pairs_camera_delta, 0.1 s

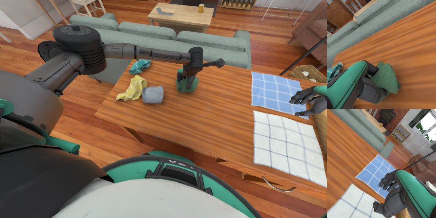R 513 -7 418, 3 46 89, 26 -86 44, 40, tips 15 19 124, 21 74 125, 4 74 125, -12 75 121, -28 77 109. L 130 -127 590, 4 63 78, 3 78 -63, 12, tips 16 -34 124, 21 -61 125, 4 -61 125, -13 -58 121, -28 -59 109. Base. Head 15 55. Camera 1278, -3 -47 -88

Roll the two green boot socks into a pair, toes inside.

R: position x=+0 y=+0 z=+0 grip=-1 thumb thumb_x=+0 thumb_y=+0 thumb_z=+0 index index_x=+0 index_y=+0 index_z=+0 ring ring_x=+0 ring_y=+0 ring_z=+0 little little_x=+0 little_y=+0 little_z=+0 | L: position x=+1 y=+19 z=-15 rotation rx=-3.0 ry=+0.3 rz=+0.5 grip=-12 thumb thumb_x=+1 thumb_y=-15 thumb_z=-4 index index_x=+0 index_y=+8 index_z=-2 middle middle_x=+0 middle_y=+3 middle_z=-1 ring ring_x=+0 ring_y=+2 ring_z=+0 little little_x=+0 little_y=-1 little_z=+0 | base forward=+0 left=+0 turn_left=+0.0
